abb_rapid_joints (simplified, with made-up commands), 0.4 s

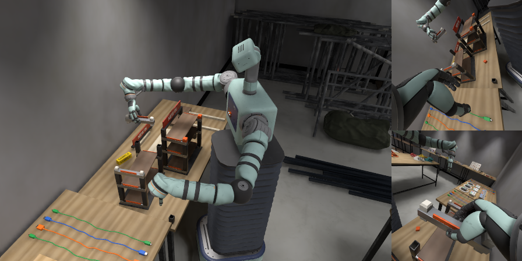R joints 70 36 -37 43 143 -118 -4, 549 -182 431, -41 15 -90, 33 94 0, 20, tips 13 23 104, 17 56 105, 4 57 105. L joints 39 70 -26 82 138 -96 -33, 467 372 396, 1 0 -100, -27 96 0, 43, tips 12 -11 105, 18 -68 106, 3 -67 105. Torso joints 392. Base. Camera 440 1198 1336, -12 -80 -59, -99 14 1
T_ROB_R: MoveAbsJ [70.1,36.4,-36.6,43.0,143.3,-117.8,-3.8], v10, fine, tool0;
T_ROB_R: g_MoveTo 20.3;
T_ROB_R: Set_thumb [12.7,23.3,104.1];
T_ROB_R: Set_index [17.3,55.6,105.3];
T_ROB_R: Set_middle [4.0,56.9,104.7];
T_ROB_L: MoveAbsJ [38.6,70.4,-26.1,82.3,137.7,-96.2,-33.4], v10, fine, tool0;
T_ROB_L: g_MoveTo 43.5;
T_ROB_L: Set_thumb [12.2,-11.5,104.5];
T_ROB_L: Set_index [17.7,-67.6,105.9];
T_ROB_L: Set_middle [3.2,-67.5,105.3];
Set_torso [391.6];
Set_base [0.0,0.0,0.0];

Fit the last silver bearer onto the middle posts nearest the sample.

T_ROB_R: MoveAbsJ [60.5,36.5,-35.2,48.3,137.1,-110.8,-10.1], v200, fine, tool0;
T_ROB_R: g_MoveTo 5.2;
T_ROB_R: Set_thumb [14.8,37.6,100.0];
T_ROB_R: Set_index [17.3,44.6,102.4];
T_ROB_R: Set_middle [4.0,53.9,103.7];
T_ROB_L: g_MoveTo 44.1;
T_ROB_L: Set_thumb [12.3,-10.9,104.5];
T_ROB_L: Set_index [17.7,-67.8,105.9];
T_ROB_L: Set_middle [3.3,-68.1,105.3];
